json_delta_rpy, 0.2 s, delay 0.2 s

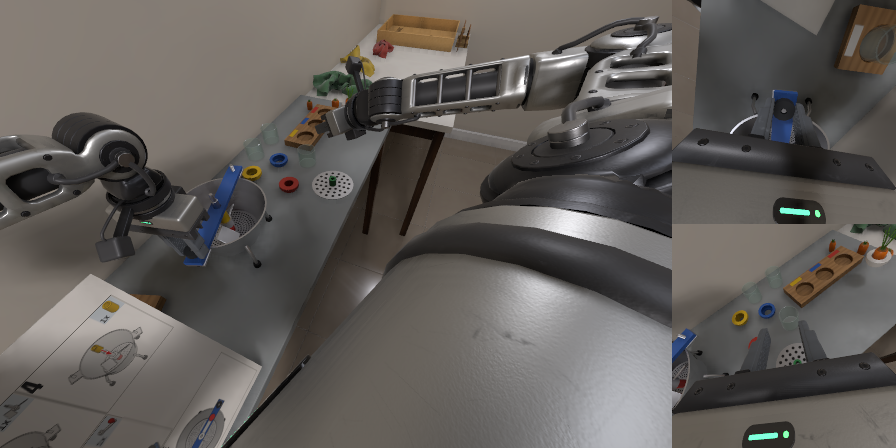R 495 -442 191, 81 -10 -58, -12 -99 0, 40. L 435 -41 146, 0 0 -100, 82 57 0, 27. Base. Head -46 52. Camera 92 -54 513, 43 -44 -79, -72 -70 0

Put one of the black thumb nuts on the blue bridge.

{"left": {"grip": 0.38}}
